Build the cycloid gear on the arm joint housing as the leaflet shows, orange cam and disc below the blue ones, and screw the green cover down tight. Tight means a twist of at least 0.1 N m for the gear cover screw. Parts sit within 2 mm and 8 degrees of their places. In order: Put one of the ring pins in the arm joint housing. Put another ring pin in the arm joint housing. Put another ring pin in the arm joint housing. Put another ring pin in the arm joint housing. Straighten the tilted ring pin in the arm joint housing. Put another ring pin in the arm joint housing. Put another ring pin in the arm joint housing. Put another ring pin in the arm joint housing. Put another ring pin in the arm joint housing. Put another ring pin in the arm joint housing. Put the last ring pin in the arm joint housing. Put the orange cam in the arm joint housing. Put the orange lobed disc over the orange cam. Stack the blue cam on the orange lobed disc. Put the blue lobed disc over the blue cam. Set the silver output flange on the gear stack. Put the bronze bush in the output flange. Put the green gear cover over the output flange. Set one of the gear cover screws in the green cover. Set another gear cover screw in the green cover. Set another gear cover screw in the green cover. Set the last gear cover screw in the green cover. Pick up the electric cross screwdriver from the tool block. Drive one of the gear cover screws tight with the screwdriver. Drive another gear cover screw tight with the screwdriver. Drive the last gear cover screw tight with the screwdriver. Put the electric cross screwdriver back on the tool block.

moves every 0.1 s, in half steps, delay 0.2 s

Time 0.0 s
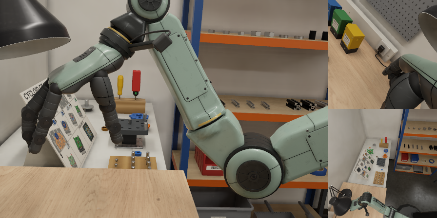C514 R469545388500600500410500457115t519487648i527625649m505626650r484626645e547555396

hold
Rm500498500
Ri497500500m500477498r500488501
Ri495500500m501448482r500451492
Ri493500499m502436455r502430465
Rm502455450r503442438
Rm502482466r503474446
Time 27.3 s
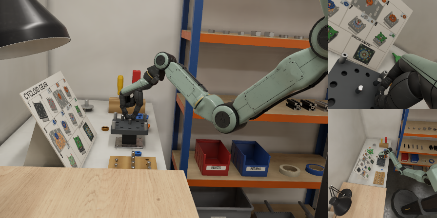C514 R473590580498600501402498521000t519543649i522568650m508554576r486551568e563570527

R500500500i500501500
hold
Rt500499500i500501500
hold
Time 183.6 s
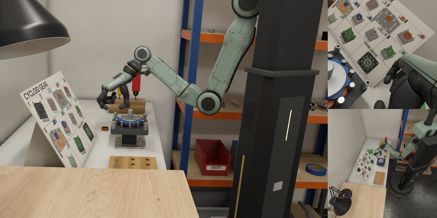C514 R452589593499600499407499462027t522524629i522588631m508552589r486548579e553571589

R478560528502512501500
R490548513
R498528503
R501508498502500501500
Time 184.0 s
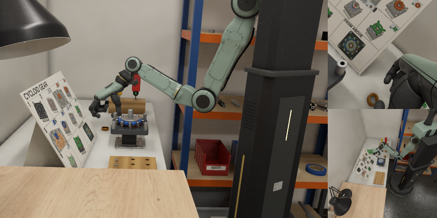C514 R443603604501600499404500474027t522524629i522588631m508552589r486548579e549570591

R501500498
hold
R500504500
R500516500
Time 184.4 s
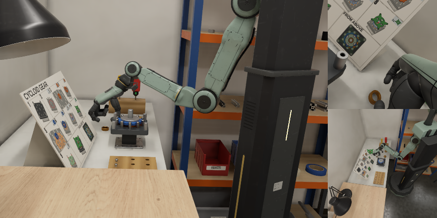C514 R443606604500600500403500474027t522524629i522588631m508552589r486548579e550570591

R499530502
R499532502
R500530500
R500528500
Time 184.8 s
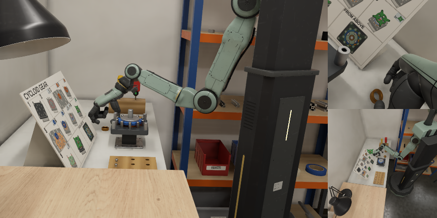C514 R443610604500600500403500474027t522524629i522588631m508552589r486548579e551571591

R500522500
R501512498
hold
R503504500
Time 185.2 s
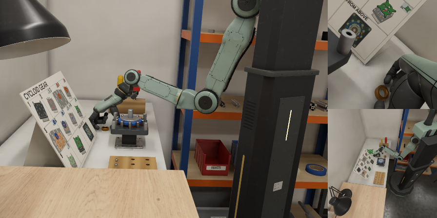C514 R443616604500600500403500474027t522524629i522588630m508552589r486548579e552571591

hold
Rt500502500i500499501
Rt500506500i500495501
hold
Ri500495500
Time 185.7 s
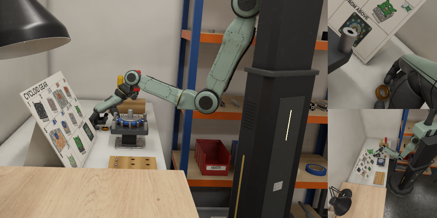C514 R443616604499600500403499474026t522525629i522588630m508552589r486548579e552571590

Ri500495500
Rt500502499i500495500
Ri500495500
Rt500503500i500500501
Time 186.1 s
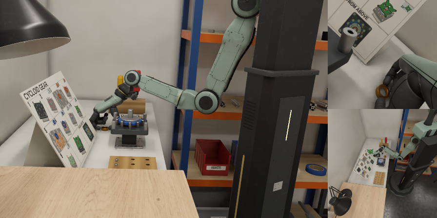C514 R443616604499600499403499474018t522530629i523582630m508552589r486548579e552571590

Rt501500500i500499500
Rt501502499i501497499m500500497r500500497
R502500501m500500496r500500496
R502488501t500503499i500496499
